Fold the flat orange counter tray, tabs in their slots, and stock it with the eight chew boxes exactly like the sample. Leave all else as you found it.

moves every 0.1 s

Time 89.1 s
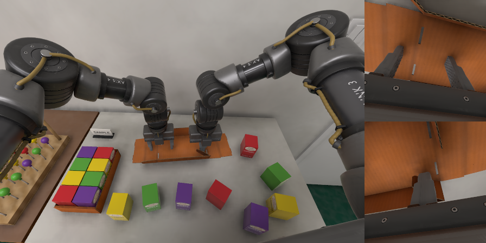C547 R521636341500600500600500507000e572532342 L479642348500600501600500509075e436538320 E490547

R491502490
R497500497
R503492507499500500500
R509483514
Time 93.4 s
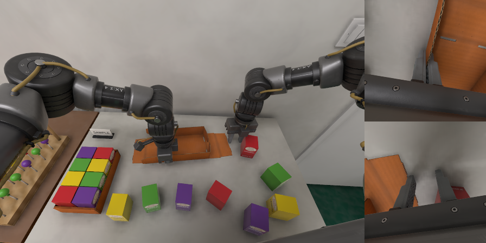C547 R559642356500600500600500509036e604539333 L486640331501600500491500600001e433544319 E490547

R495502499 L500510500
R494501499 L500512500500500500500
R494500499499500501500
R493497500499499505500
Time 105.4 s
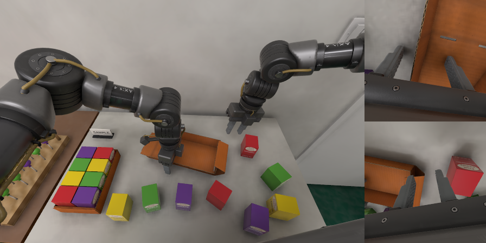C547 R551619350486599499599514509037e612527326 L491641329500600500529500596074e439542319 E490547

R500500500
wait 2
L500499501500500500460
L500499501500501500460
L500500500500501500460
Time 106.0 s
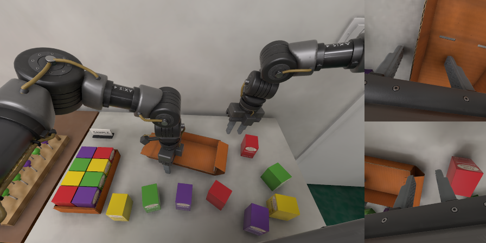C547 R551619350486599499599514509037e612527326 L491640329500600500529500596068e439542319 E490547

L500500500500500500460
L500500500500500500460
L500500500500500500461
hold
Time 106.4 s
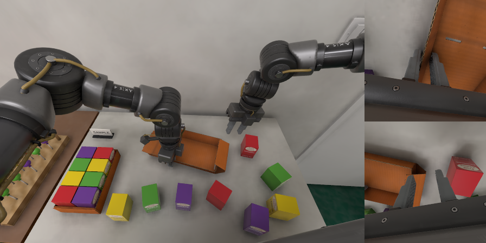C547 R551619350486599499599514509037e612527326 L491640330500600500529500596011e439542319 E490547

hold
hold
hold
L499500499500497500500
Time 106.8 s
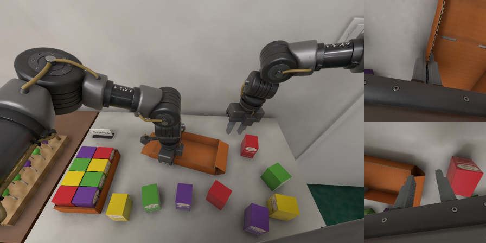C547 R551619350486599499599514509037e612527326 L491640329500600500529500596001e439542319 E490547

L499500499500493500500
L499500499500490500500
L499500499500488500500
L499500499500487500500
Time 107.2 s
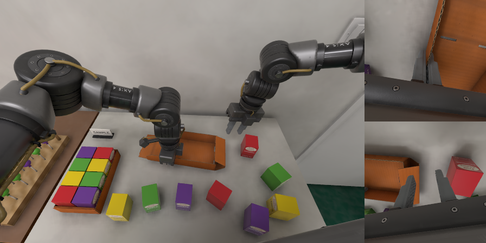C547 R551619350486599499599514509037e612527326 L491640329500600500515500599001e438543319 E490547

L499500499500487500500
L500500500500487500500
L500500500500488500500
L501500501500489500500
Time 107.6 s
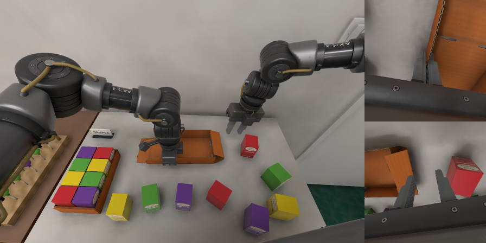C547 R551619350486599499599514509037e612527326 L491640329500600500498500600001e437544319 E490547

L501501501500491500500
L501505500
L500510499
L500511499
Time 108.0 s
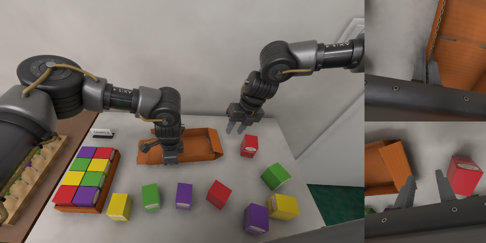C547 R551619351486599500599514509037e612528327 L491641330500600501491499600001e437545320 E490547

hold
hold
R500507503499500500500
R500513503499501500500
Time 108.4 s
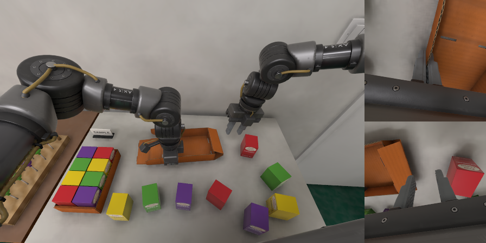C547 R551621351486599499599514509037e612528327 L491640330500600501491499600001e437545320 E490547

R500521503
R500526502
R500529502
R499527501500500501500
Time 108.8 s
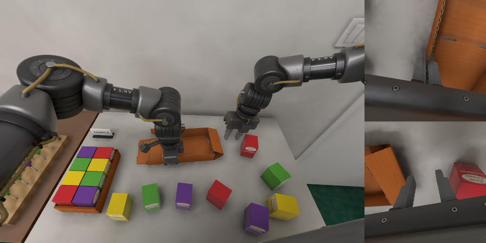C547 R551631351486599499599514508037e611534329 L491640330500600501491499600001e437545320 E490547

R493518501499500507500
R486507500498500515500
R482498500498500519500
R480493499499500520500e522511486
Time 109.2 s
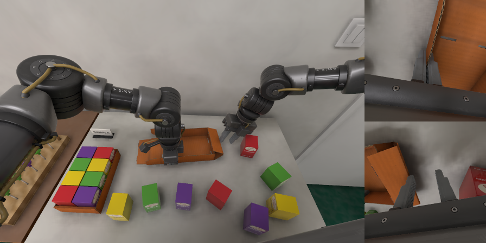C547 R546633351467594497594533508036e617541327 L491640330500600501491499600001e437545320 E490547

R478492500499500517500
R476494499499500514500
R475496499499500509500
R474498499499500505500
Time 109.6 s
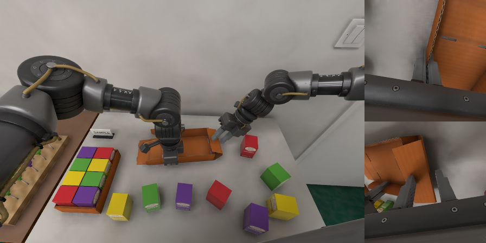C547 R536631350452587496587549507037e620545325 L491641330500600501491499600001e437546320 E490547

R474500499
R476503500500500500500
R484506500501500493500
R493510501501500485500
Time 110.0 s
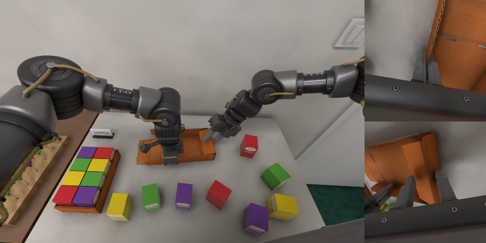C547 R528632349456590496590544508037e613546330 L491641330500600501491499600001e437546320 E490547

R497511501501500481500e457483521
R499512501501500480500
R502510502502500480497
R506508502502500481500
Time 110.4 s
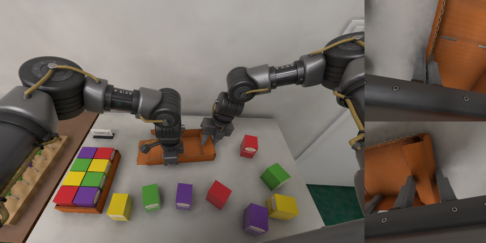C547 R528636349482598498598518508035e596540337 L491641330500600501491499600001e438546320 E490547

R510504503501500484500
R513501502501500487500 L500510499
R514500502500500491500 L500506499
R512499502500500494500 L500501499
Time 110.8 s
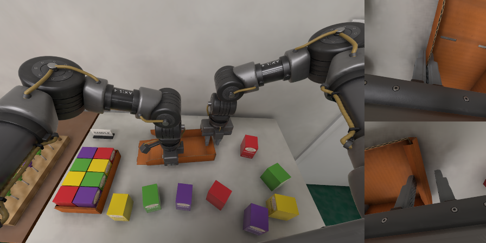C547 R533637349498600499600502508034e586537339 L491641330500600501491499600001e438546320 E490547

R507499502500500497500 L500500499
R503499501501500498503
L499500499
R500500499500500500500
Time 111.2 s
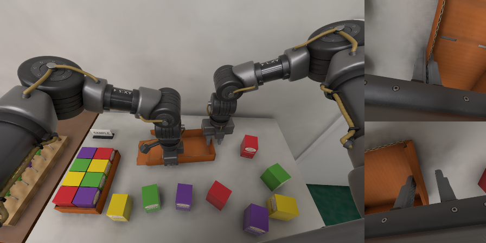C547 R534636350500600500600500508037e585536339 L491641329500600500492500600001e437546320 E490547

R500500500
hold
hold
hold
R500499498500508497540 L500503500
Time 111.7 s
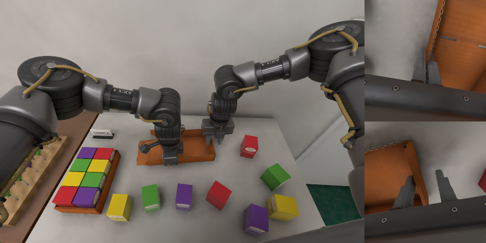C547 R534636349500600500600500508037e586536339 L491641329500600500492500600001e437546319 E490547

R501498497500517494540 L500506500
R502497497499525490538
R502497498498531488500e473499504
R500496499497536487500
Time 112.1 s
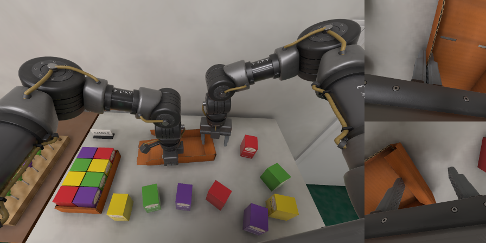C547 R535635349511599497597488477081e578536341 L491641330500600501492499600001e437546320 E490547

R499494499495539487500e467493502
R497493499493539487500e468493501
R495493499492539489500e470493500
R494496499493538492500e482500500
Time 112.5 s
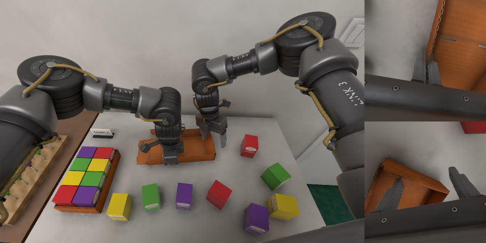C547 R534632348522595479567470433081e566533341 L491640330500600501492499600001e438545320 E490547

R494498500495535495500
R495501500497530497500
R497501501499524499500
R500502503500517500500
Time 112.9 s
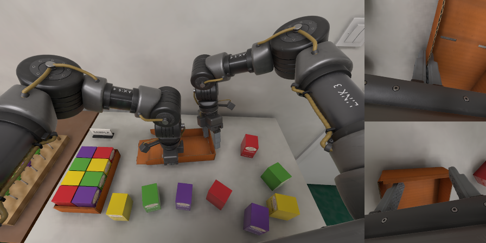C547 R531631347514593466531463412081e567535342 L491640330500600500492499600001e437545320 E490547

R504504504501510500500
R507505505501505499500
R509505505 L499506499
R509505505
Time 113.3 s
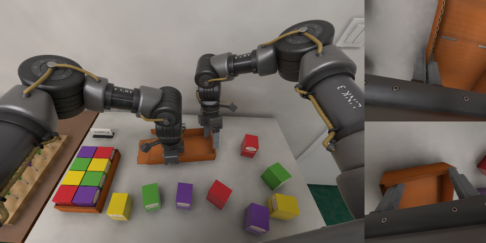C547 R531631348509593465524463410080e570537342 L492640330500600501492499600001e438545320 E490547

R509507504
R508511504
R508515503
R508518502
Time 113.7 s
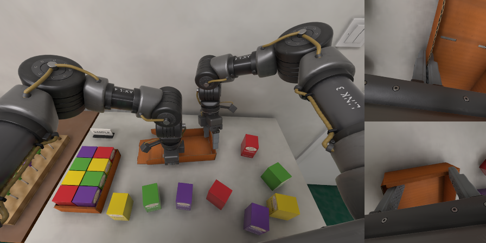C547 R531633349509593465524464410081e570538342 L492640330500600501492499600001e438545320 E490547

R507519501
R506518500
R504518499
R503517498
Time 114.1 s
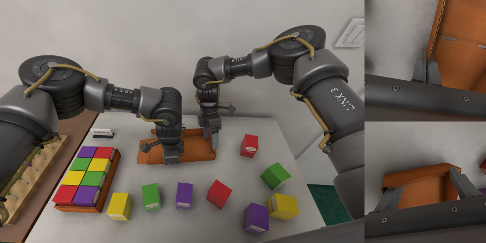C547 R531634349510592463523462411082e567539343 L491640330500600501492499600001e438545320 E490547

hold
hold
hold
R503509498 L498503499499499500523
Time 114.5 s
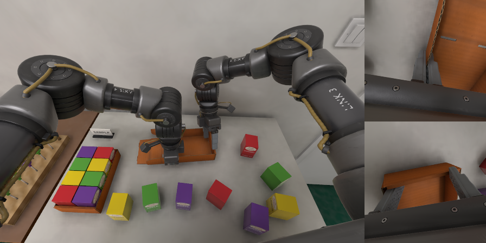C547 R530634349511592462523461411082e566539343 L491640330500600501492499600001e438545320 E490547

R501501498 L498500499
R496494493
R491489487e503484498 L500499500499500499500
R488491477503500501500e503483498
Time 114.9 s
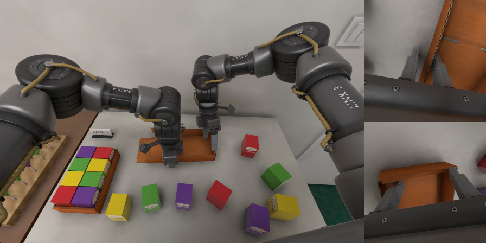C547 R529631345511593464522463410081e567536341 L491640329500600500491500600024e437545319 E490547

R488498470504501501500e507492499 L500498499
R490507472508504501500e512502500 L500495500
R493514479513506502500 L501489500
R494519486518508504500 L500478500
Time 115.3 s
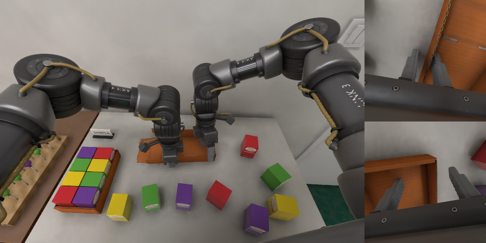C547 R525634335508596474519473406081e571536341 L491639329500600500491500600024e436544319 E490547

R495520491521510505500e515518501 L498470498e498475497
R496516495518509505500 L494471494e495469496
R498512496512506504500 L488477489e490469495
R498506499506503502500 L479486482
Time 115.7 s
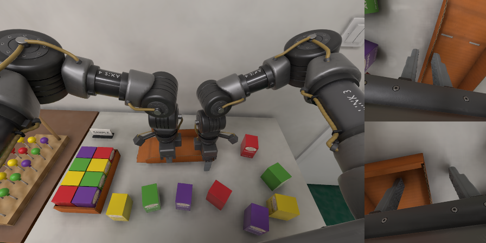C547 R523640332500600498509498400081e575541342 L488627327500600500491500600024e434532318 E490547

R499502500 L474494477500501500500
L476503479
L484508485
L493507492
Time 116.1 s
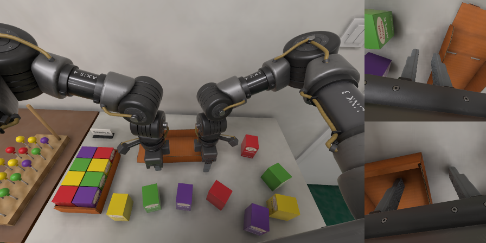C547 R523640332500600499507499400081e576542342 L480627319500600501492499600024e425531317 E490547

hold
hold
hold
R500500499501501500460 L499502500500500500476
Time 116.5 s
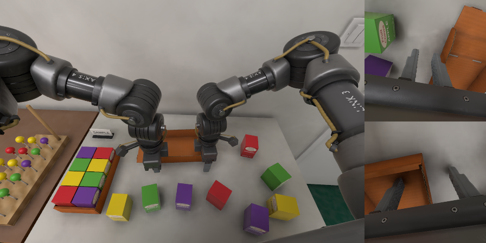C547 R523641332500600499508499400081e575542342 L479628319500600500492500600024e425532317 E490547

R500500500501503500460 L500503500
R501500500501503500460 L500506501500501500500
R500500500500501500460 L500509502
R500501499500500500460 L499512502500501500500
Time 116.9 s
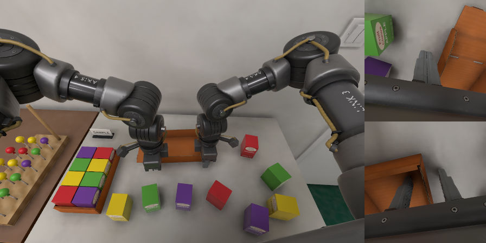C547 R523640332500600500505500400041e575542342 L479630319500600500493500600000e425534318 E490547

R500501500500500500460 L499513502500502500500
R500500500 L499513502
R500500500 L497512504500502500500
R500505500 L487508513
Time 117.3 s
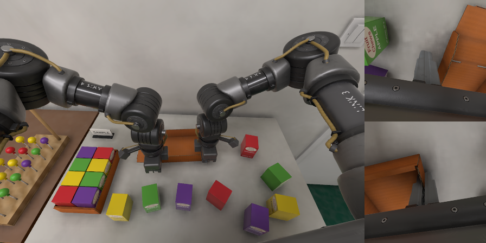C547 R523641332500600500505500400002e575542342 L478635320500600500495500600000e425538318 E490547

R500510500 L478504523
R500511500 L481501529e487498498
L491501531e497496499
L503501531
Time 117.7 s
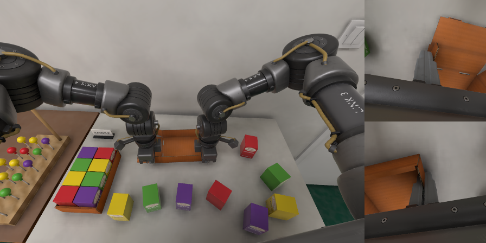C547 R523642333500600501505501400001e576543342 L472637331500600500496500600000e420538318 E490547

L512501528
L520500522
L525500515
L529500505
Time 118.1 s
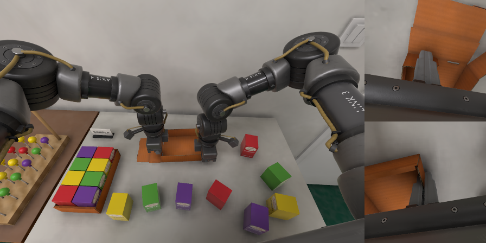C547 R523641333500600501505501400001e575542342 L479636339500600500496500600000e429538319 E490547

L529500498
L524501491
L517501488
L510501491
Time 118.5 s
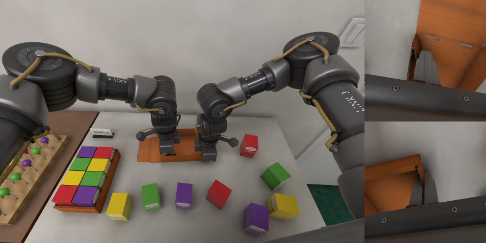C547 R523641333500600501505501400001e575542342 L488636336500600500496500600000e436539320 E490547

L504499497
L497492505
L492483511
L488477519e492479497
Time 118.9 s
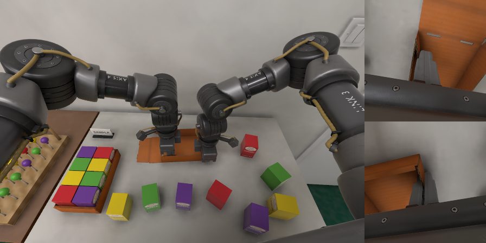C547 R523641333500600501505501400001e575542342 L488632337500600501496499600000e436537320 E490547

L486478525
L486487536
L486496547
L485500555
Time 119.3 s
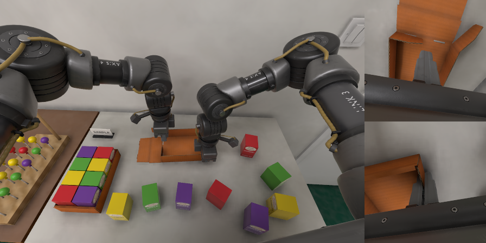C547 R523640333500600501505501400001e575542342 L482626350500600500496500600000e436533319 E490547

L486502554
L487506548
L490512539
L494522525
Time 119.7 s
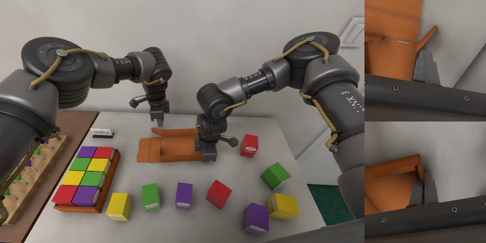C547 R523640333500600501505501400001e575542342 L477628369500600500496500600000e446538319 E490547

L495528510
L487523492
L479511479e459492502
L483502472
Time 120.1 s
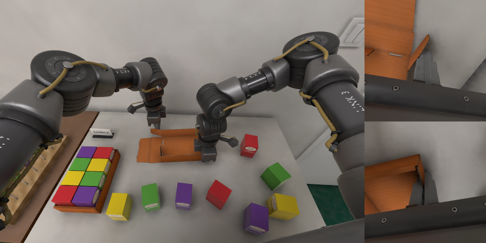C547 R523641333500600501505501400001e575542342 L472636367500600500496500600000e440542320 E490547

L494500470499501500500
L506501472499508500500
L514501476499515500500
L522501482500519500500
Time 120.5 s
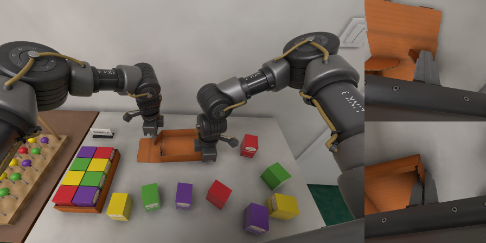C547 R523641333500600501505501400001e575542342 L473636356500600500506500600000e432539320 E490547

L527501490500520500500
L529501500499520500500
L528501508499520500500
L523501514500520500500
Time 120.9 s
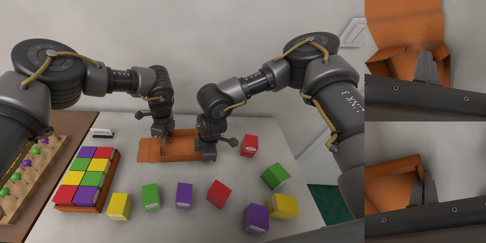C547 R523641333500600501505501400001e575542342 L484636354500600500533500594000e441538319 E490547

L517501516500520500500
L509501513500519500500
L503500506500519500500e504502500
L496492497500519500500e492491500
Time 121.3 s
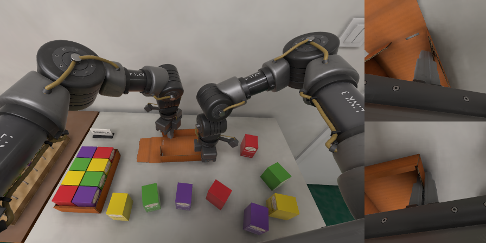C547 R523641333500600501505501400001e575542342 L488636358500600500558500582000e449539319 E490547

L491484491500519500500
L484479491500514500500
L479479494499510500500
L475487497499511500500
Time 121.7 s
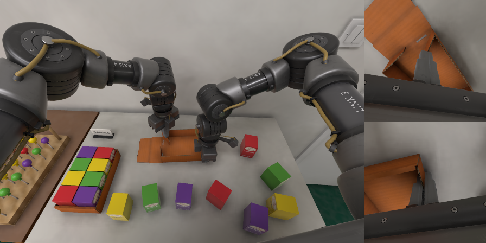C547 R523641333500600501505501400001e575543342 L483628355500600500574500568000e441531318 E490547

L473495496499515500500
L472501495499517500500
L472501495500518500500
L473501495500519500500
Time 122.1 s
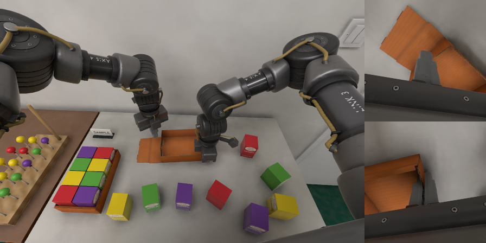C547 R523641333500600501505501400001e575542342 L472627352500600500587500549000e431526317 E490547

L473501495499518500500
L474501496499518500500
L473502496500518500500
L473502495500518500500e474499495
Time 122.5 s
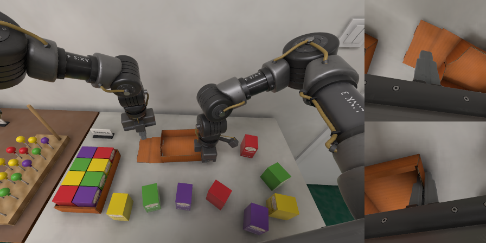C547 R523641333500600501505501400001e575543342 L461627350500600500597500525000e422523315 E490547

L473503495499517500500e472505496
L473509497499514500500e473511497
L476515498500509500500e479513498
L482516499500504500500
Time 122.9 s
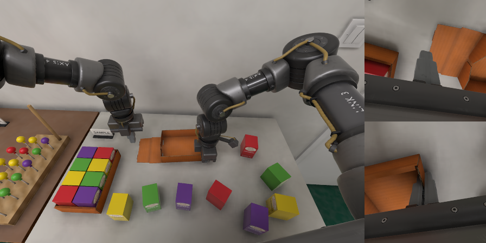C547 R523641333500600501505501400001e575543342 L451630348500600500600500505000e411527314 E490547

L488513501
L493508502
L497504502
hold
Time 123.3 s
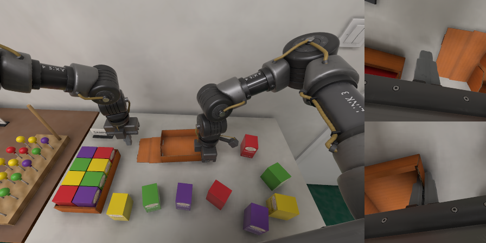C547 R523641333500600501505501400001e575542342 L447633347500600500600500504000e409529314 E490547

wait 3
L501502502
L501502503
hold
hold
